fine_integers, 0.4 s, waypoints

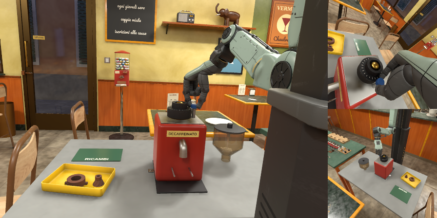R 483 194 275, 0 0 -100, 59 81 0, 8, tips 20 37 148, 21 76 150, 8 53 88, -13 49 78. Camera -325 216 418, 97 11 -21, 12 -99 5
48318,19383,27459,9674,29853,11,822,1976,3716,14840,2085,7633,15021,775,5263,8822,-1330,4855,7800

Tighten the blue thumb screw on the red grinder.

48277,19417,27433,15782,27183,-4,0,2081,4956,14463,2255,6284,14627,780,5261,8250,-1329,4855,7269
